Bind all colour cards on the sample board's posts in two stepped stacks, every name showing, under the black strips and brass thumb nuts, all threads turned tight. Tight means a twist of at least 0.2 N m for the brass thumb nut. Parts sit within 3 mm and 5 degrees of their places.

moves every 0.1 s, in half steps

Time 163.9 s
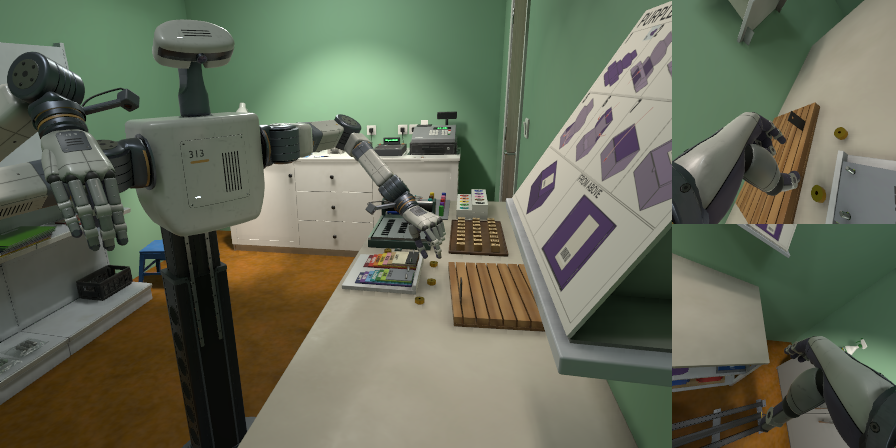C517 R419545397500600500564500423096t515488623i521606624m504606625r487607622l472604602e334542413 L562614533532593480465531588031t515485624i515422625m506457574r490460566l478461560e507539632

L506506413531540451500e571520448
L506506413530542450500e578504438
L506508416530540450500e581492429
L510518418529538452500
L516532420529538455500
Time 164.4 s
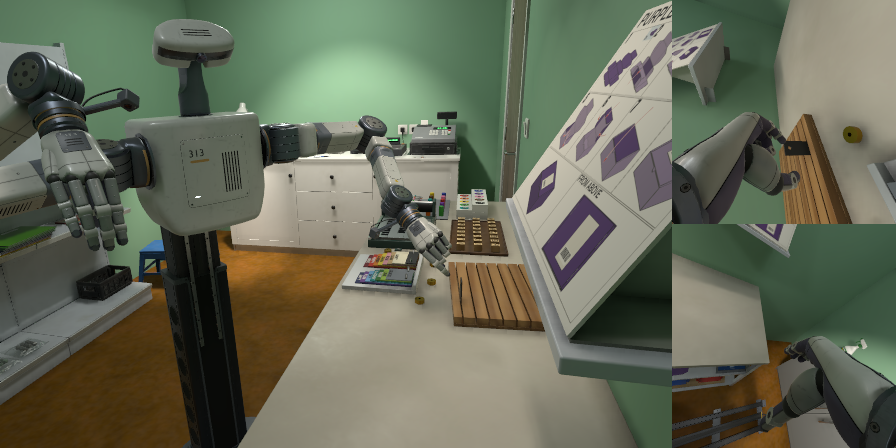C517 R419545397500600500564500423096t515488623i521606624m504606625r487607622l472604602e333541414 L565616514561578486505513599031t515485624i515422625m506457574r490460566l478461560e527540615

L519542436523530465500
L521548464512516481500
L515538488
L507520500
L502504501500500500500
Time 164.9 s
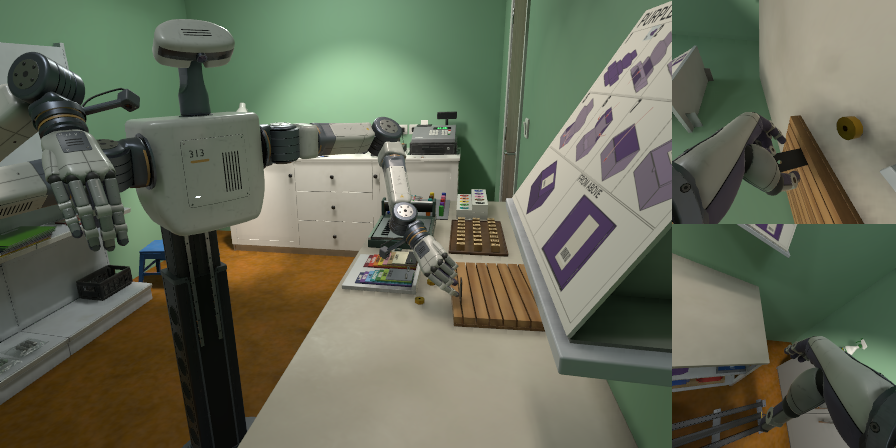C517 R420545397500600500564500423096t515488623i521606624m504606625r487607622l472604602e333541414 L570625505571569485520501598031t515485624i515422625m506457574r490460566l478461560e537541601

hold
hold
hold
hold
L513514499t500496500i500505500
